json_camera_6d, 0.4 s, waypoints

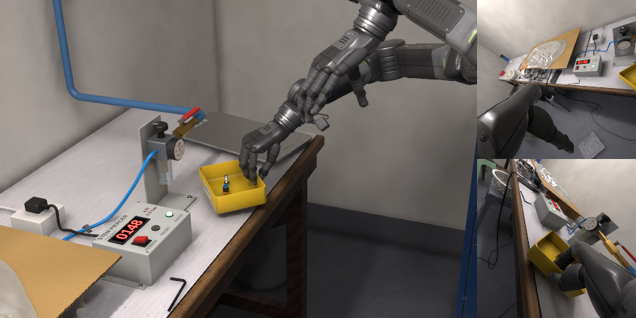R 42 45 1580, -18 91 37, -86 4 -50, 0, tips 17 41 123, 22 54 126, 5 51 124, -12 49 122, -28 50 110. L 165 -92 1177, 4 90 44, 93 -19 30, 96, tips 15 12 123, 21 -106 124, 4 -106 125, -13 -107 122, -28 -104 102. Camera 1522, -4 -90 -44
{"right": {"position": [0.042, 0.045, 1.580], "rotation": [0.470, 0.410, -0.781, -0.865, 0.037, -0.501], "gripper": 0.000, "thumb": [0.017, 0.041, 0.123], "index": [0.022, 0.054, 0.126], "middle": [0.005, 0.051, 0.124], "ring": [-0.012, 0.049, 0.122], "little": [-0.028, 0.050, 0.110]}, "left": {"position": [0.165, -0.092, 1.177], "rotation": [-0.352, -0.396, 0.848, 0.935, -0.191, 0.299], "gripper": 0.096, "thumb": [0.015, 0.012, 0.123], "index": [0.021, -0.106, 0.124], "middle": [0.004, -0.106, 0.125], "ring": [-0.013, -0.107, 0.122], "little": [-0.028, -0.104, 0.102]}}

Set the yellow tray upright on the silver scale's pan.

{"right": {"position": [0.041, 0.024, 1.571], "rotation": [0.470, 0.411, -0.781, -0.865, 0.036, -0.501], "gripper": 0.000, "thumb": [0.019, 0.071, 0.108], "index": [0.019, 0.033, 0.116], "middle": [0.005, 0.045, 0.121], "ring": [-0.011, 0.044, 0.119], "little": [-0.028, 0.050, 0.110]}, "left": {"position": [0.165, -0.091, 1.177], "rotation": [-0.352, -0.397, 0.848, 0.935, -0.191, 0.299], "gripper": 0.096, "thumb": [0.015, 0.012, 0.123], "index": [0.021, -0.106, 0.124], "middle": [0.004, -0.106, 0.125], "ring": [-0.013, -0.107, 0.122], "little": [-0.028, -0.104, 0.102]}}
